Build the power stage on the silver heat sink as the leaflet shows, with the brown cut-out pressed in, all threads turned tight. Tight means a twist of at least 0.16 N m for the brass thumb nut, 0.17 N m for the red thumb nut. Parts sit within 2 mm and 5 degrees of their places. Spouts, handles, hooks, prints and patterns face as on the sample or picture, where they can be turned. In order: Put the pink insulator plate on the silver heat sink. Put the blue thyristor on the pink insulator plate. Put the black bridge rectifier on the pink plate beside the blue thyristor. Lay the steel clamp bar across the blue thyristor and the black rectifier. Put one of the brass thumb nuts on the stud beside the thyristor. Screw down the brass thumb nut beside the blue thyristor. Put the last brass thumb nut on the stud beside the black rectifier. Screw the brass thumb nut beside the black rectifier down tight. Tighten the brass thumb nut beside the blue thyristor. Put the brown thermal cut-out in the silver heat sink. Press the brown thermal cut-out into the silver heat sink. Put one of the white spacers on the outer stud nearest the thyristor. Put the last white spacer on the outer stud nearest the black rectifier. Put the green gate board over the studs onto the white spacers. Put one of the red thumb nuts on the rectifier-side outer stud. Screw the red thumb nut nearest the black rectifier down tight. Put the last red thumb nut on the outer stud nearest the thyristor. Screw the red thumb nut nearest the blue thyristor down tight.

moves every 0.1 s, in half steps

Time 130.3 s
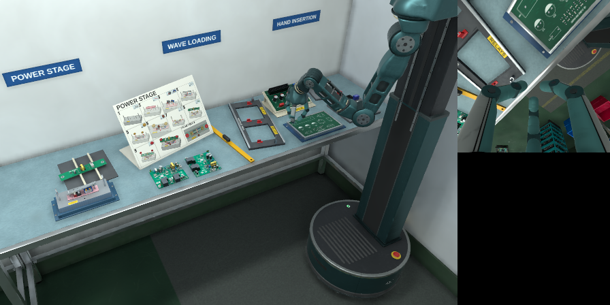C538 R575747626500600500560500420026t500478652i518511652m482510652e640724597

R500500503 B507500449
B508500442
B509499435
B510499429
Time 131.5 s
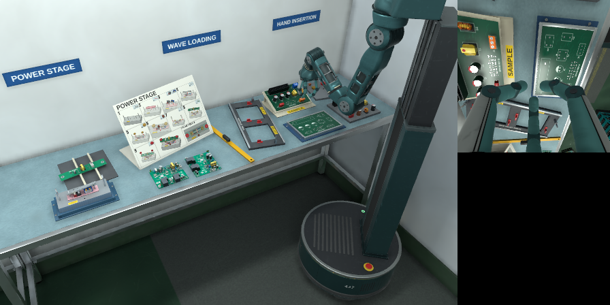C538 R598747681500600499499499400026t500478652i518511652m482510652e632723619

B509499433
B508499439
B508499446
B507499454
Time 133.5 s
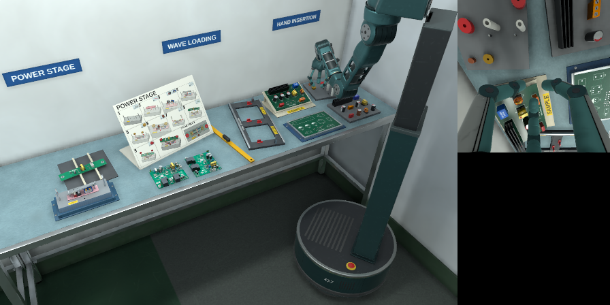C538 R620755722500600499472499404033t500475652i521512652m479512652e632718646

R510536608
R510536603503496500500
R509536589503496500500
R507534569503496500500
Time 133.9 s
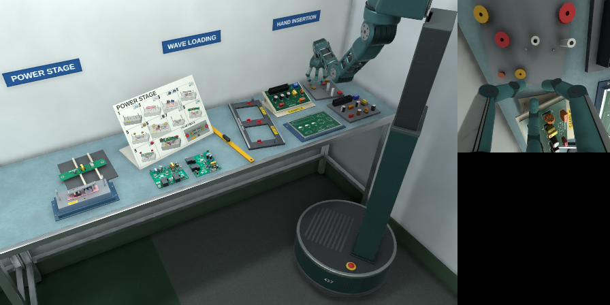C538 R622763744500600499475499403033t500475652i521512652m479512652e631708663

R505526544
R502518523
R499510507
hold
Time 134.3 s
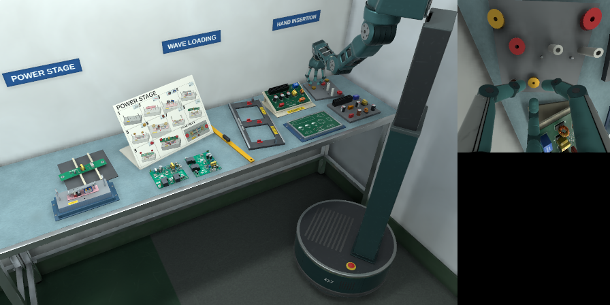C538 R623768750500600499476500403033t500475652i521512652m479512652e630702669

hold
hold
hold
R500504500
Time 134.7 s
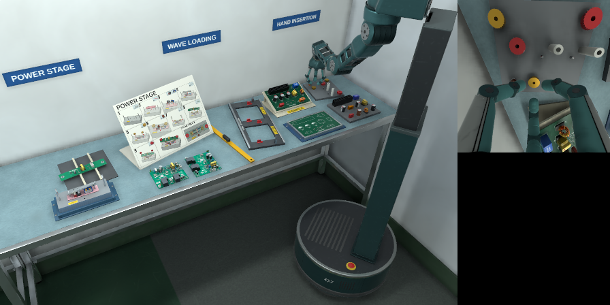C538 R623768750500600500476500403033t500475652i521512652m479512652e630703669

R500510500499498502500
R501518498
R501526498
R501530498
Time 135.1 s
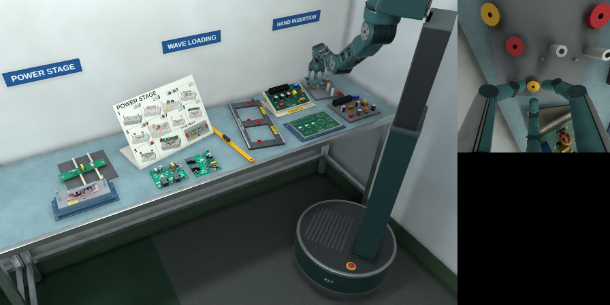C538 R623772750500600499477499403033t500475652i521512652m479512652e631702669

R500528500
R500522500
R497514500
hold
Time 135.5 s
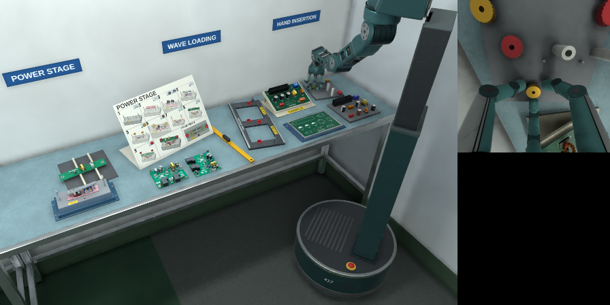C538 R623777750500600500477499403033t500475652i521512652m479512652e630701671

R500500500
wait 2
Rt500502500i498499500m502499500
Rt500508500i494496500m507496500
Rt500501500i499499500m502499500
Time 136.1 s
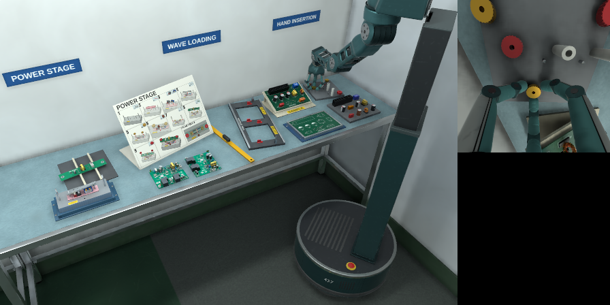C538 R623776750500600500477500403025t500480652i518510652m482510653e630701671

Rt500505498i494497497m506496497
Rt500504500i497498500m503498500
Rt500503501
Rt500500499i499500500m501499500
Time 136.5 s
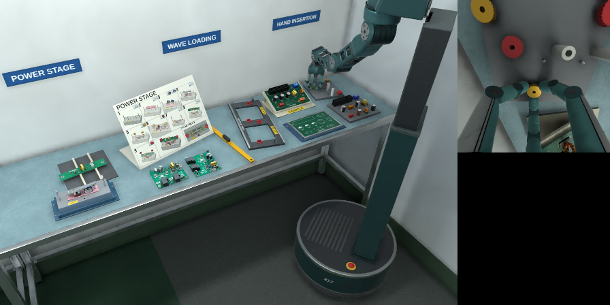C538 R623776750500600500477500403022t500481653i517510653m484509653e630701671

Rt500503497i495497496m506497496
Rt500507496i491495494m510494494
Rm509495495
R500498500i492496497
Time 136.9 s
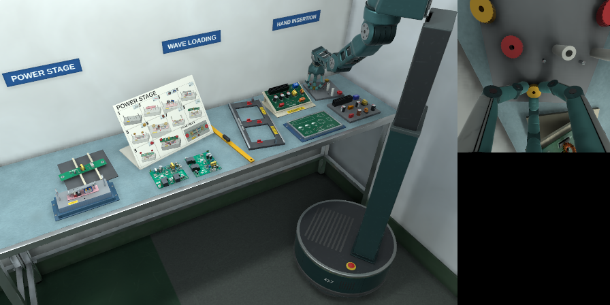C538 R623777750500600499477499403020t500481651i516509651m485509651e630701671

R500490500t500506498
R498478499
R497460495
R492444488
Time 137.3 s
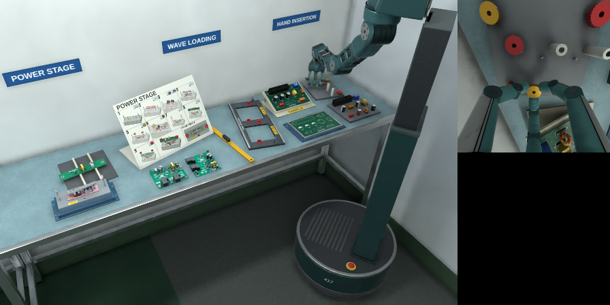C538 R622770749500600500477500403020t500482652i516509651m485509651e630702669

R479430472500502500500
R465422452
R454428434500502500500
R449438427
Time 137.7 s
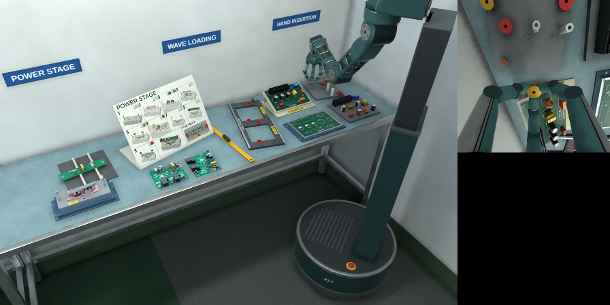C538 R614755738499600501476501403020t500482652i516509651m485509651e628709660

R454454434497502500500
R460466445497502500500
R471478463
R484486479
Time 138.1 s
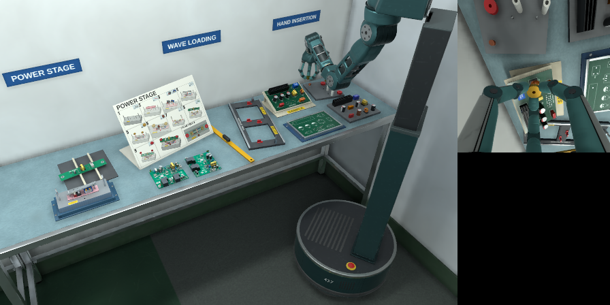C538 R607748728500600500475500403020t500482652i516509651m485509651e625713653

R492494491
R497498497
hold
hold
B500500502
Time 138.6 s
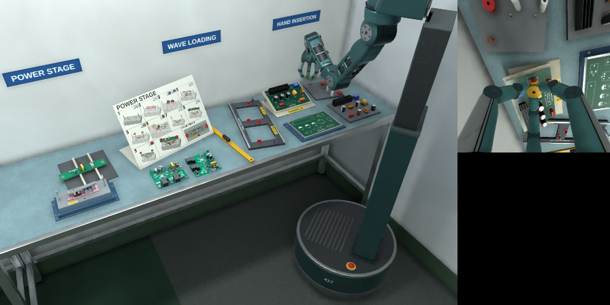C538 R606747727500600500475500403020t500482652i516509651m485509651e625713653

B499500508
B497500517
B495500527
R498498499 B494500536
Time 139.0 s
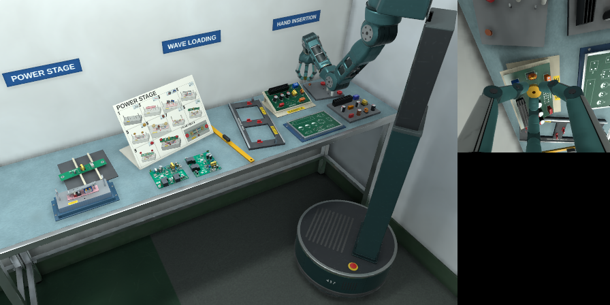C538 R603748725500600500478499402020t500482652i516509651m485509651e624713651

B493500544
R498500499 B492500552
R498500499 B490499558
B489499564
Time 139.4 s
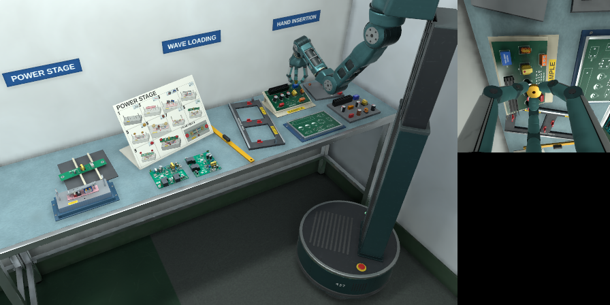C538 R587748713500600499494499400020t500482652i516509651m485509651e619713643

B488499569
B488499574
B487499578
R498500499 B487499580
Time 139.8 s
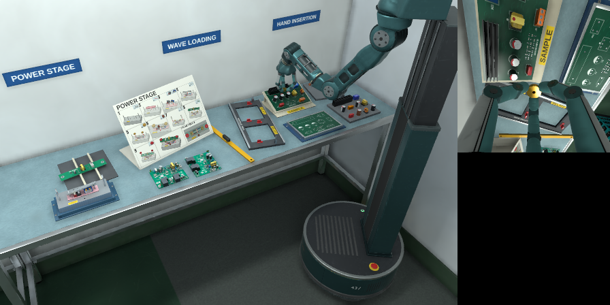C538 R569747692500600500516500401020t500482652i516509651m485509651e616713632

B487499581
B486499583
B486499583
B487499580
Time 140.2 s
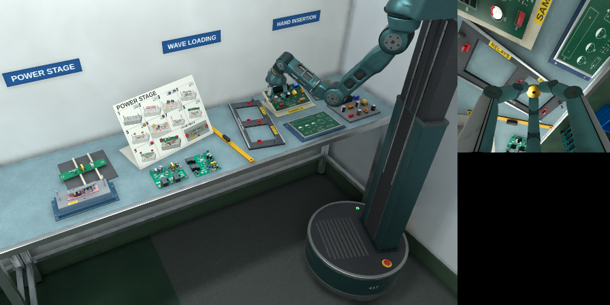C538 R556748669500600499537500407020t500482652i516509651m485509651e615713618

B487499577
B487499574
B488499569
R502500501 B490499564
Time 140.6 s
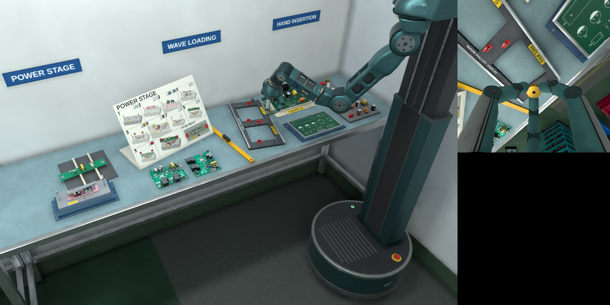C538 R548747638500600499559500420020t500482652i516509651m485509651e618713606

B491499558
B492499551
R499500502 B493499543
B494499535
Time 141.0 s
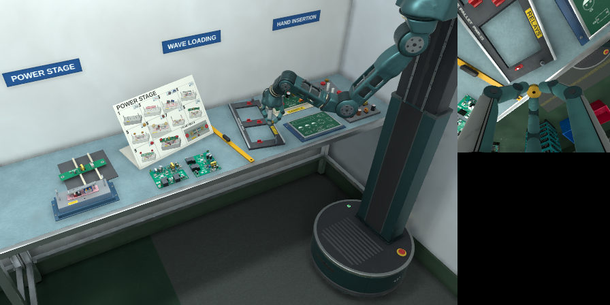C538 R547748619500600500571500430020t500482652i516509651m485509651e621713598

B495499526
B497499517
R500500503 B499500508
Ri491495495m508496496 B502500502
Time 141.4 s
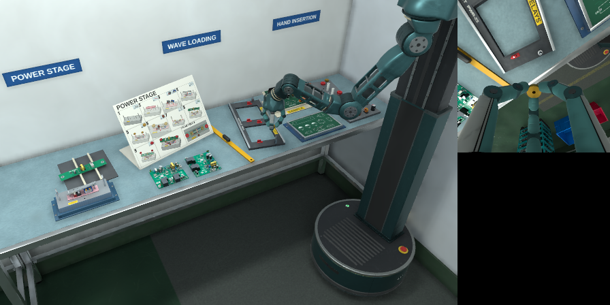C538 R548747612500600499575500434020t500482652i516509651m485509651e622713595

B506500499
B512500499
B518500499
B523500498
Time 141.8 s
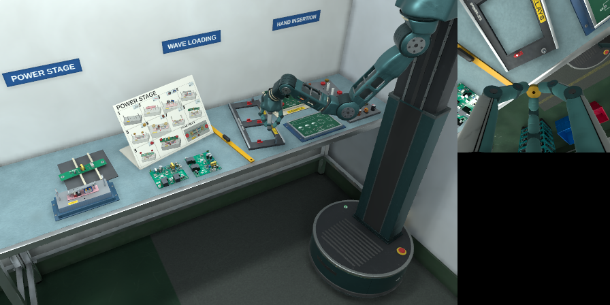C538 R544747611500600499575500434020t500481652i516509651m485509651e619713593

B528500498
Ri492496496m508496496 B533500498
B539500497
B544499495
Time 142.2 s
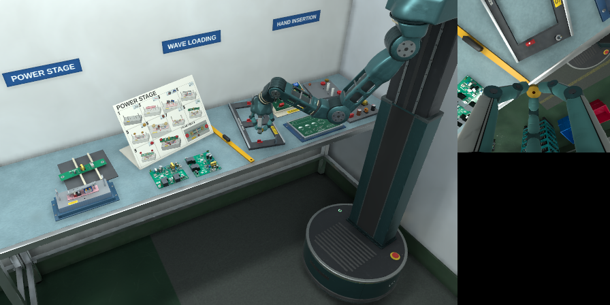C538 R534747606500600499574500433020t500482652i516509651m485509651e607713586

B548499494
B552499495
B555500495
B559500493
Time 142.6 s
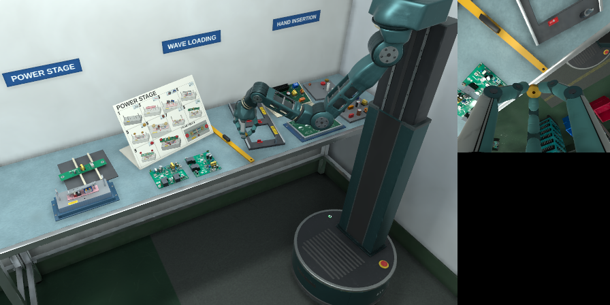C538 R517747597500600499573500431020t500482652i516509651m485509651e588713575

B563499492
B566499491
B568499492
B570499492
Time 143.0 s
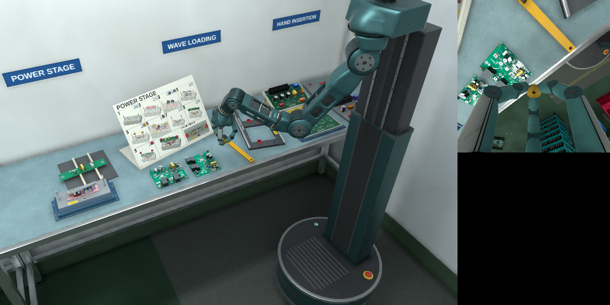C538 R494747586500600499571500430020t500482652i516509651m485509651e564713563

B572499491
B574500492
B574500492
B574499490
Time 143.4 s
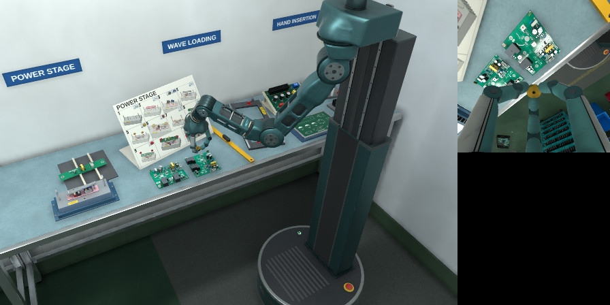C538 R463747572500600499569500428020t500482652i516509651m485509651e536713548

B574499489
B575499491
B574500492
B572500491
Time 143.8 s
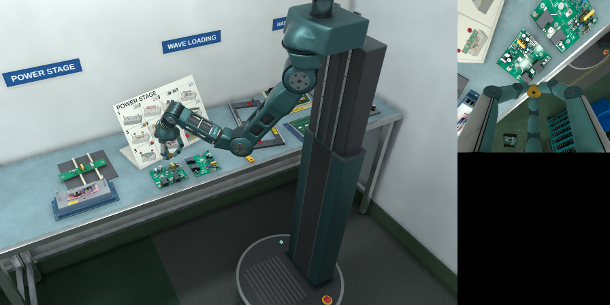C538 R439747563500600499567500426020t500482652i516509651m485509651e508713535

B570499490
B569499490
B566500492
B564500493
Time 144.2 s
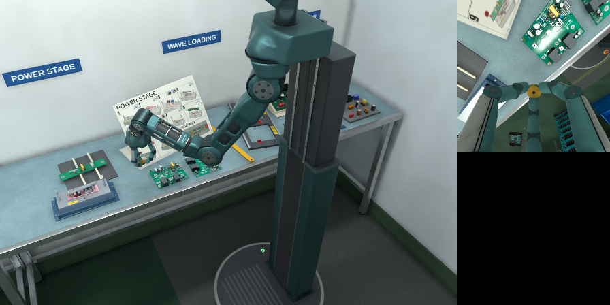C538 R409748552500600499565500424020t500482652i516509651m485509651e481713524

B560500491
B556500492
B553500492
B549500493
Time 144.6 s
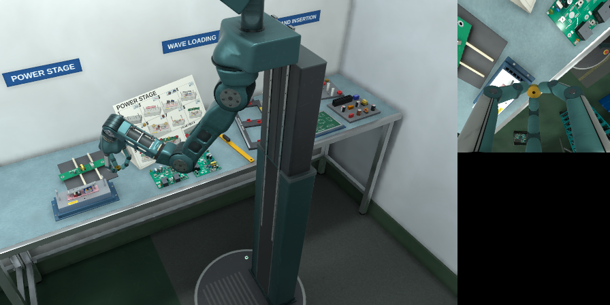C538 R387748544500600499563500422020t500482652i516509651m485509651e458713515

B544500494
B539500494
B534500494
B529500496
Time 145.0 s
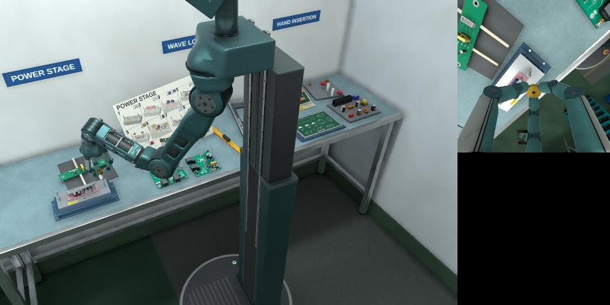C538 R372748539500600499561500421020t500482652i516509651m485509651e443713509

B524500497
B519500497
B513500498
B508500498
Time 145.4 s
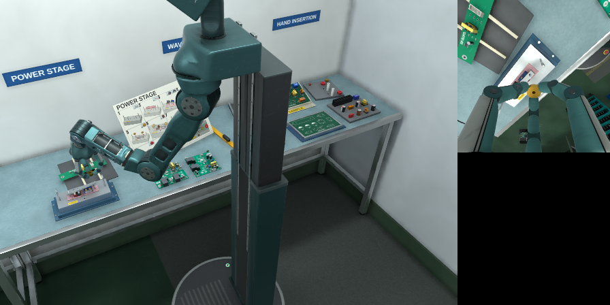C538 R364748537500600499561499421020t500482652i516509651m485509651e435713506

hold
hold
hold
hold
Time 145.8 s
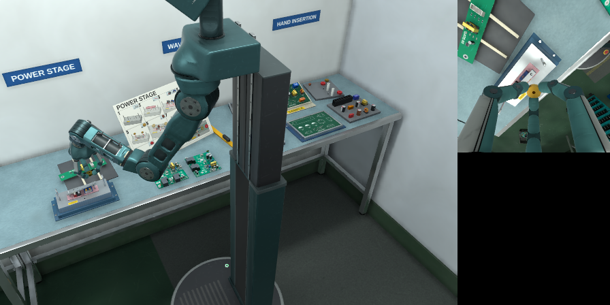C538 R364747537500600499561500421020t500482652i516509651m485509651e434713506

hold
hold
R499508502
R500518506
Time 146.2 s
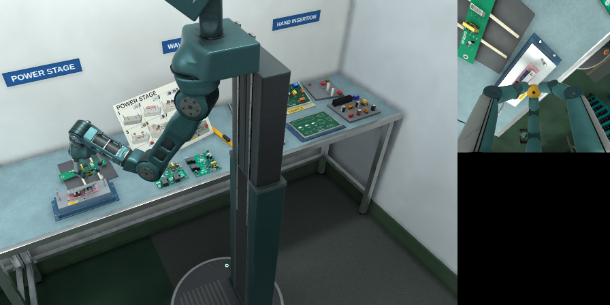C538 R364748537500600499561500421020t500482652i516509651m485509651e434713506

R501534508500502500500
R498544512
R499538510
R499524507502502501500
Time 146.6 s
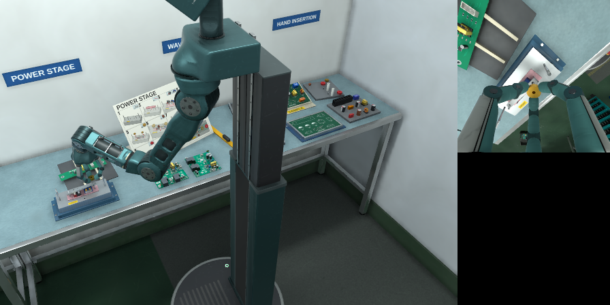C538 R364756539500600499560499420020t500482652i516509651m485509651e435714506

R500512503t500506497i493496497m508496496
hold
hold
hold
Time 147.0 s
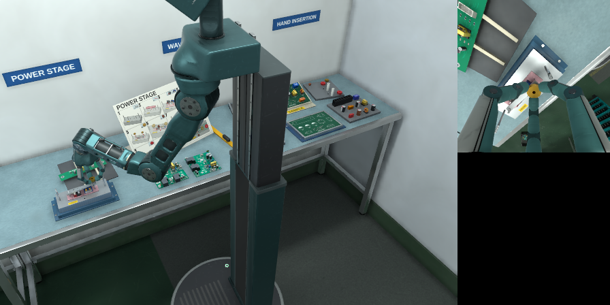C538 R364758540500600500559500420020t500482651i516509651m485509651e436714506

hold
R500498500501502498500
R500498500501508498500
R500500500500514500500
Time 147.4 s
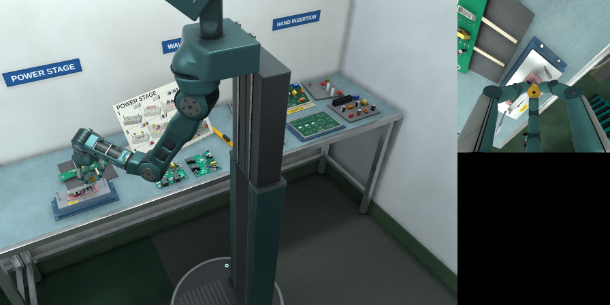C538 R364758540500600500556500417020t500482651i516509651m485509651e435714506

R500502500500522500500
R500500500500528500500
R500500500500532500500
R500502500500534500500
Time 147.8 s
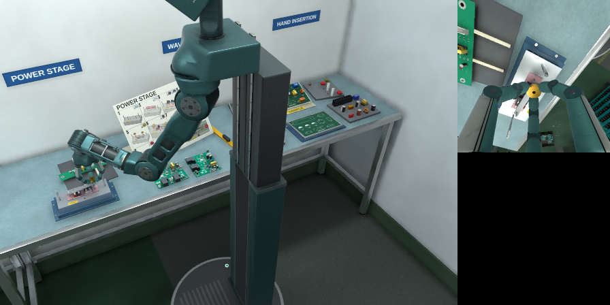C538 R364758540500600500540500408020t500482651i516509651m485509651e433713506

R500502500500534500500
R500500500500534500500
R500500500501530498500
R500500500501524498500
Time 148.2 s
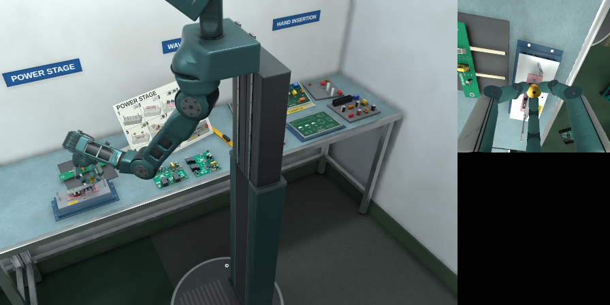C538 R364758540500600501514500401020t500482651i516509651m485509651e430710505

R501502498500518500500
R501504498500510500500
R500506500
R500508500i492496496m509496496
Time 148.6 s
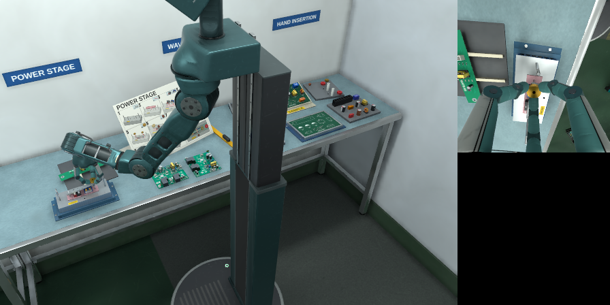C538 R364759540501600501508501400020t500482651i516509651m485509651e429710505

R500508500i492496496m509496496
Ri492496496m509496496
Rm509496496
Rm509496496
Rm509496496
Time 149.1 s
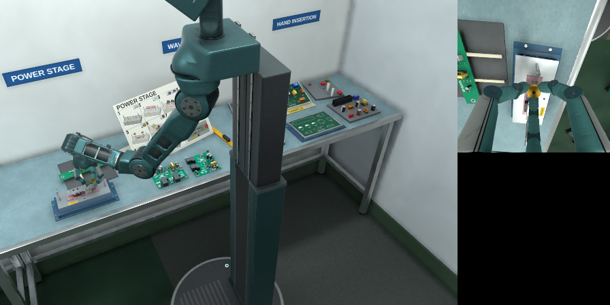C538 R364760540501600500508500400020t500482651i516509651m485509651e429710505

R500500500m509497496
R500504500m509497496
R500508500m509497496
R500510500m509497496
R500508500m509497496
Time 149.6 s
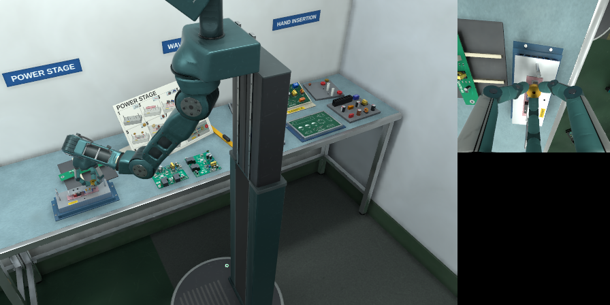C538 R364761540500600500508500400020t500482651i516509651m485509651e429710505

Rm509497496
R502502501m509497496
Rm509497496
Rm509497496
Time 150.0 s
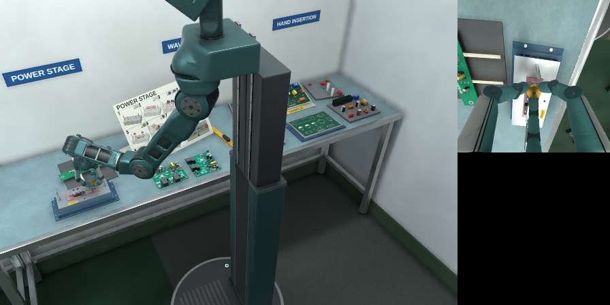C538 R364762540500600500508500400020t500482651i516509651m485509651e429710505

Rt500504498i494497497m507497497
Rt500501499i498499499m502499499
Rt500499500i501500500m499500500
Rt500499500i501501500
Rt500498500i502501500m499501500
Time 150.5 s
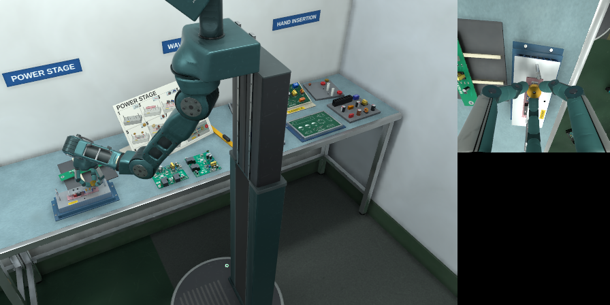C538 R364762540501600500508500400024t500480651i518510651m483510652e429710505

hold
R500498500
R500492500i499500500
R500484497m500500499
R500482497
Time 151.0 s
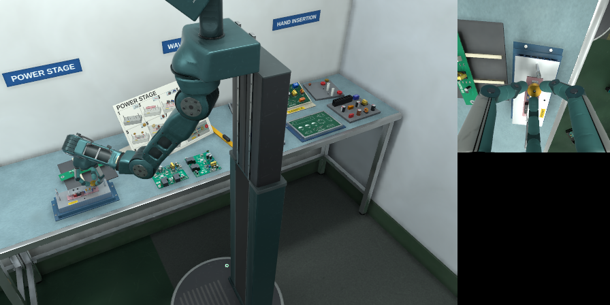C538 R364761540501600500508500400025t500479651i518510651m482510652e429710505

R500482500i501500500m499501500
R500488500t500498501i502501501m498501501
Rm498501501
Rt500498501i502501501m498501501
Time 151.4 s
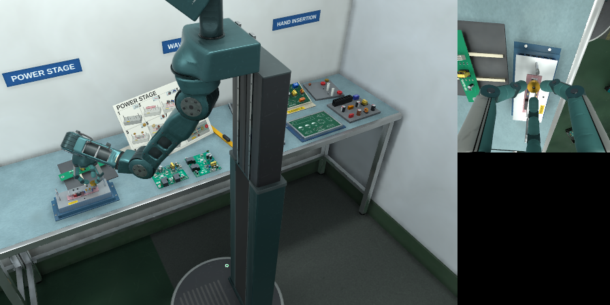C538 R364758540501600500508500400029t500477652i519511652m480511652e429710505

hold
Rt500502500i498499500m502499500
Rt500505500i496498500m504498500
hold
Rt500504500i496498500m504498500
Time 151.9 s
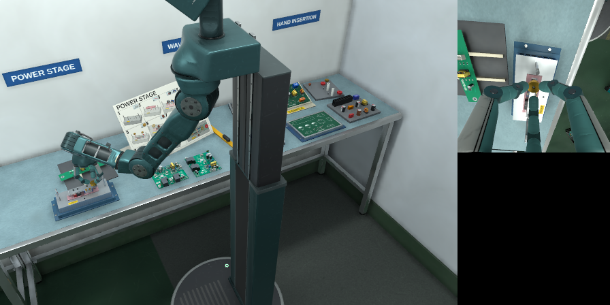C538 R364758540501600500508500400022t500481652i517510652m483510652e428710505

Rt500505500i496498500m504498500
Ri496498500m504498500
Rt500505500i496498500m504498500
Rt500505500i496498500m504498500
